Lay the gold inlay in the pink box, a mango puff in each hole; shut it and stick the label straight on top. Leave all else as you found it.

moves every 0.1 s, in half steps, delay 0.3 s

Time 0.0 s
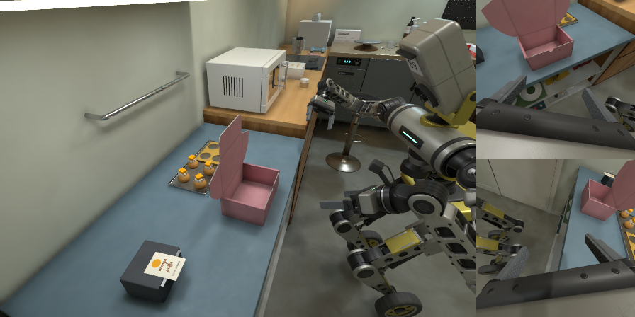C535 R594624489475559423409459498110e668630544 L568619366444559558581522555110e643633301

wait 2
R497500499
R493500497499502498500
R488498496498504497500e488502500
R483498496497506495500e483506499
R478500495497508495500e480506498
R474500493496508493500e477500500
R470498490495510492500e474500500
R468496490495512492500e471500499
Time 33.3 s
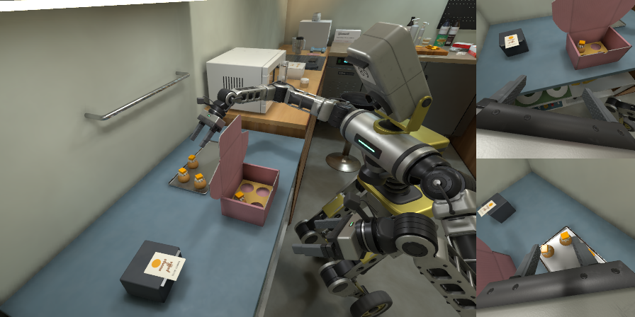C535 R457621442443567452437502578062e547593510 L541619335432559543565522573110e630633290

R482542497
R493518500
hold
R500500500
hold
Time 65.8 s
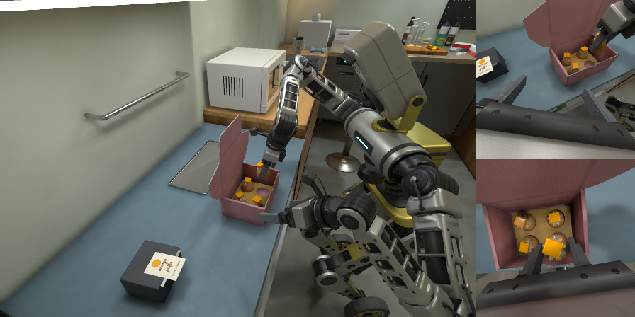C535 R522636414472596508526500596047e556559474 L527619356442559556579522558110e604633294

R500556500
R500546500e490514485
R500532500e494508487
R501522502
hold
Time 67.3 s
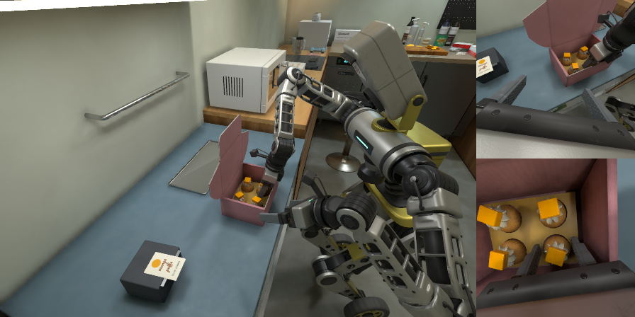C535 R522657414472596508526500597059e551566470 L527619356442559556579522558110e604633294

R500422500 L503498508513502487475
R500408500 L501498509513502487500
R499404503501498502504 L501500509513502487471
R495406510500492507500 L498502508515500486500
R489414521497482511504 L498504508516498483480
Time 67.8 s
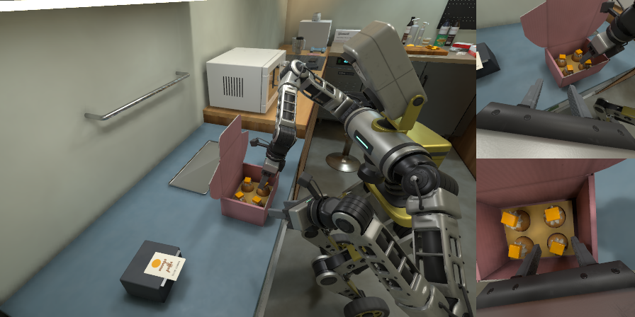C535 R522643414472596508526500597059e554562473 L527619357448559562581510558049e602634294

R486432530497474514500 L495508510519496481500
R482450535496470517504 L492512510520492478500
R483466537494468518500 L484518508520488476500
R484476538494468518500 L477524505519486474500
R484484538495468515500 L465534505514484473500
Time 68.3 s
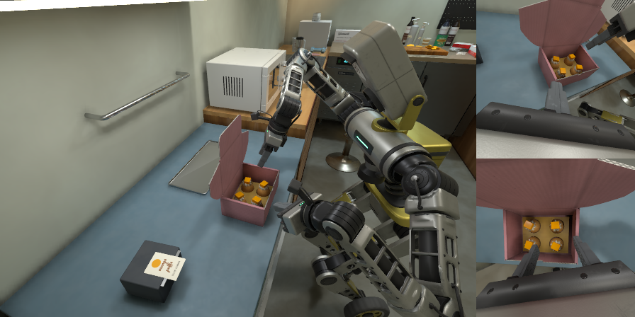C535 R520621419463593501511503599071e561554483 L526620360456556571580489559000e600635296

R483486537495468515500e525518567 L455542504507482474500
R487490529496474512500 L459538506503486479500
R491494520496482509500 L471528506500490486500
R496498509 L485514502
hold
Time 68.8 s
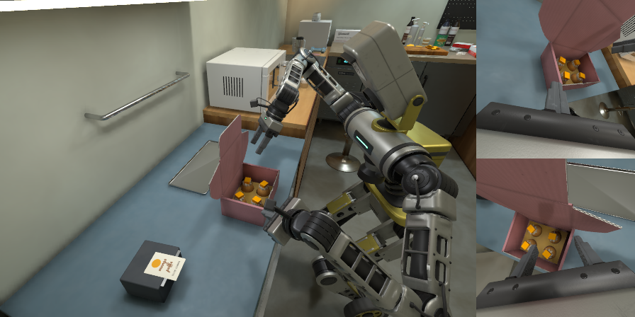C535 R515615429451586482479508597071e569558505 L517629361459557572564462567000e595638300

hold
R500500500500500500500
B499500499
B495500489
B489500472
L501500502 B482501454
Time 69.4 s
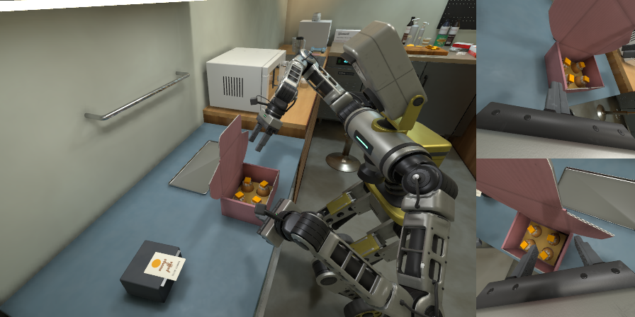C535 R515615431450584480475508596071e570559508 L515631362460558571562460568000e594639301

R502500503 L499500503 B477501444
B476501444
B480501453
B487501469
R496500498
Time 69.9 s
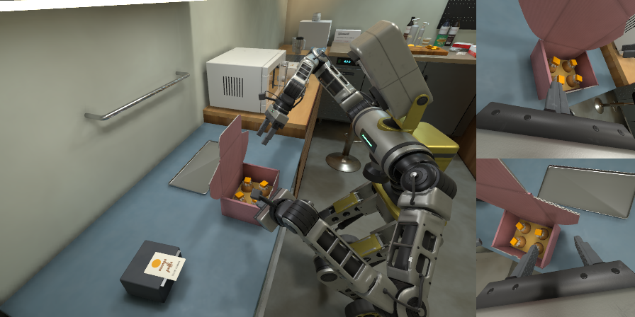C535 R526615447448584487489509599071e595559517 L517631379470558576571460559000e585639308

R496500498 L501500497
hold
hold
hold
hold
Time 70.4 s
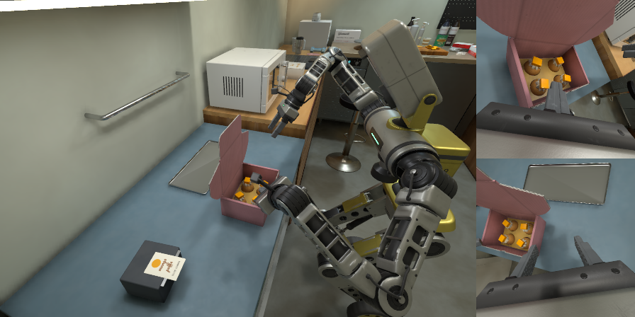C535 R534615455447584491496509600071e604559518 L519631387475558578575461553000e583639311

L500498500
R500494500e500494500 L500492500e500494500
R500482500e500482500 L500484500e500484500
R500472500e500472500 L500474500e500472500
R500464500e500464500 L500464500e500464500
R500456500e500458500 L500454500e498458501
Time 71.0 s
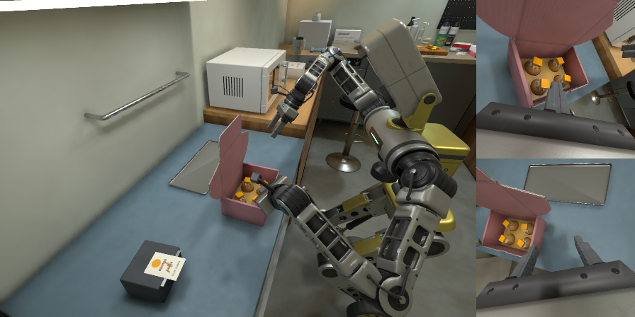C535 R533614455447585491496509600071e603559518 L519630387475558578575460553000e583638311

R500446500e502454499 L500446500e496452500
R500448500e502456499 L500448500e497452499
R500456500e500458500 L500456500e500456500
R500460500e500458500 L500460500e500458500
R500460500e500458500 L500460500e500460500
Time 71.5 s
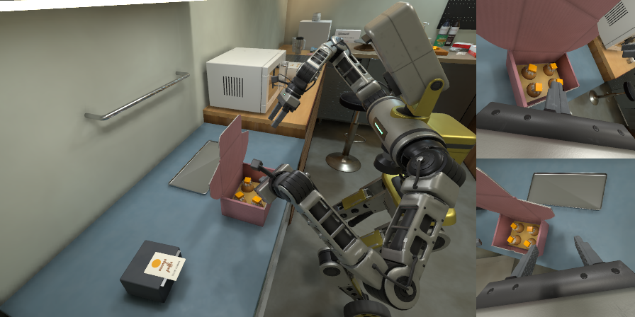C535 R533602455447584491496508600071e604549518 L519618387475558578575461553000e582628311

R500460500e500460500 L500460500e500460500
R500462500e498460501 L500462500e502460499
R500460500e500458500 L500460500e502458499
R500456500e500458500 L500456500e500458500
R500458500e500458500 L500458500e500458500
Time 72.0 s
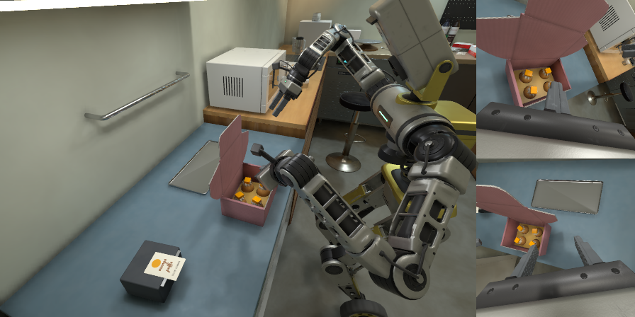C535 R533591455447584491496508600071e604537518 L519607387475558578575460553000e582617311

R500460500e500458500 L500458500e500458500
R500458500e500458500 L500458500e500458500
R500456500e500458500 L500458500e500458500
R500458500e500458500 L500460500e500460500
R500462500e500460500 L500462500e500460500
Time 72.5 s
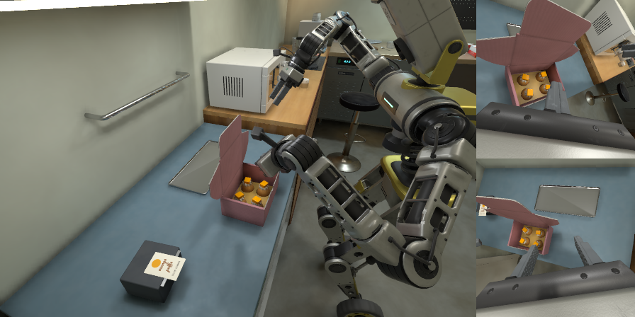C535 R533578455447584491496508600071e604524518 L519595387475558578575460553000e582603311

R500460500e500460500 L500460500e500460500
R500460500e500460500 L500460500e500460500
R500460500e500460500 L500460500e500460500
R500462500e500460500 L500462500e500460500
R500464500e498460501 L500464500e503462501
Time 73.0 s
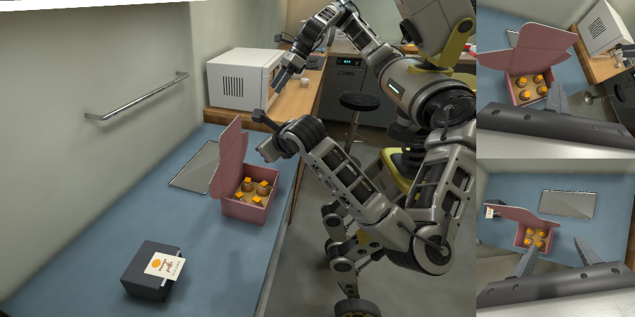C535 R533567455447584491496508600071e604513518 L519584387475558578575460553000e582592311

R500472500e496462500 L500470500e506464501
R500482500e498474501 L500480500e504474500
R500492500
hold
hold
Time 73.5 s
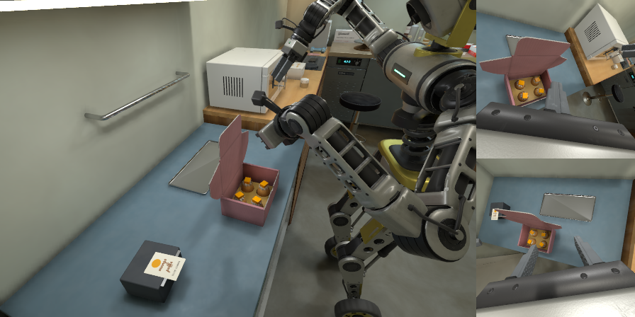C535 R533559455447584491496509600071e603503518 L519575387475558578575461553000e583583311

hold
L500498500
hold
Le502480485
Le506460468
Le508450464
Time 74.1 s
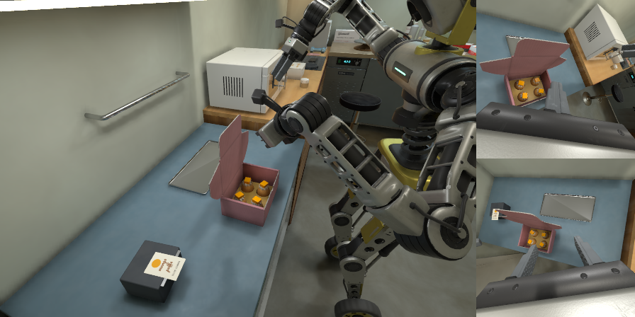C535 R533559455447584491496509600071e603503518 L519575387475558578575460553000e583583311

Le508450467
Le507448470
Le504452476
Le504464483
hold
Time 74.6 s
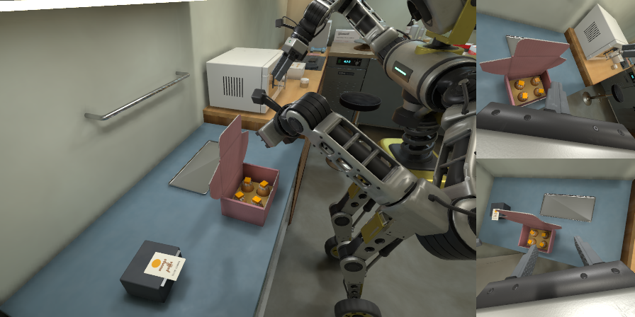C535 R533559455447584491496508600071e603503518 L519575387476558577575460553000e585571302

hold
hold
R491506512499494503500 L500508488499500498500
R481512526499486506500 L501520471498498497500
R469520541495476508500 L501536448496496493500
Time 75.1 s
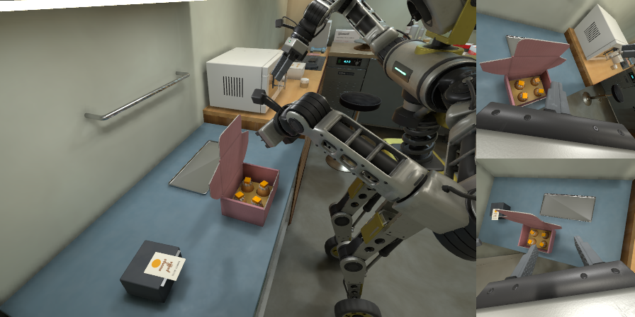C535 R533559455447584491496508600071e603503518 L519575387475558578575460553000e585566300

R462526552493468511500 L501550429495494492500
R459532559494464513500 L500560417496492490500
R461536559495464515500 L498566414499492491500
R464542560493464516500 L495570416505490492500
R469550559492466517500 L491574421508488495500
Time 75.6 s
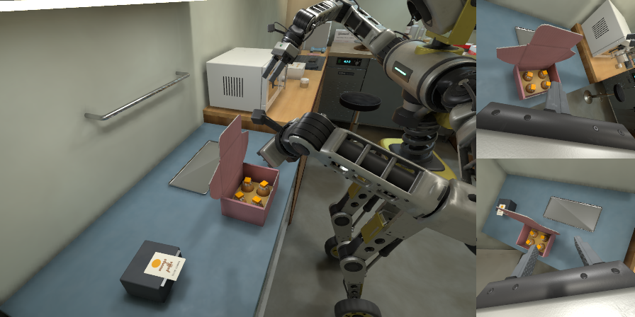C535 R526564464445580477476511596071e606512527 L520584375476562575571458557000e591564296

R477558557492468517500 L491578428512484500500
R483566553493468516500 L491580433515480502500
R490574549492472517500 L486582440517474504500
R494582544492474517500 L481582451516470507500
R501592539491478520500 L479580466514468508500
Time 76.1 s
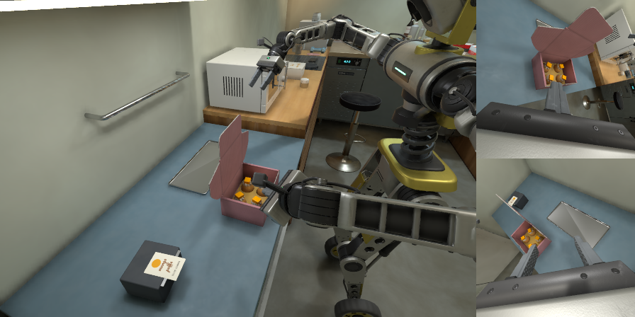C535 R518577479445570454446512583071e612530537 L518603353470557576562451561000e602560291

R508598532489482521500 L475574478514466508500
R515602524491488520500 L472570489512466509500
R518604514491494520500 L470564497511466510500
R524606504491500520500 L470556505511464510500
R526604493491506520500 L470550509508464509500
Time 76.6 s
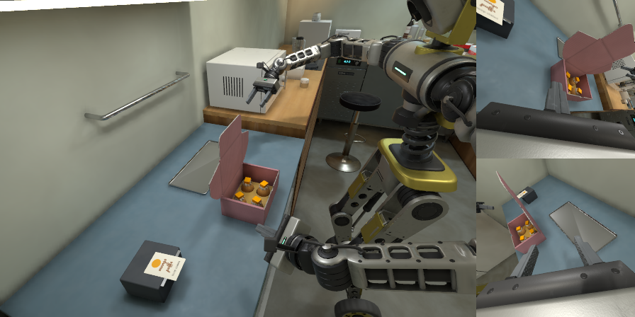C535 R518603490445554437428508569071e617554540 L512626343443542570545444570000e608573293

R528596473497516518500 L472542512508464509500
R529588456501524516500 L473536517509462506500
R526564439504530510500 L475526520508462505500
R518542430506536501500 L474516523508462505500
R508518422506538499500e500542477 L475510525507462503500
